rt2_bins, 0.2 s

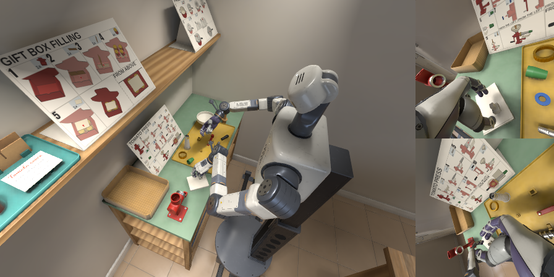R 486 -268 1033, -7 100 -5, 62 0 -79, 28, tips 15 25 125, 24 68 125, 6 69 125, -10 40 66, -21 40 59. L 427 -69 875, 0 -1 -100, -77 -64 0, 53, tips 15 -12 124, 24 -79 126, 6 -82 125, -10 -40 66, -21 -39 60. Base. Camera 198 572 1891, 21 -67 -72, -93 -36 6

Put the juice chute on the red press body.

0 128 128 128 128 128 128 180 128 128 128 128 128 128 128 128 128 128 128 128 128 128 128 128 128 119 128 128 128 140 128 130 128 128 129 128 128 128 128 128 128 128 128 128 128 128 128 128
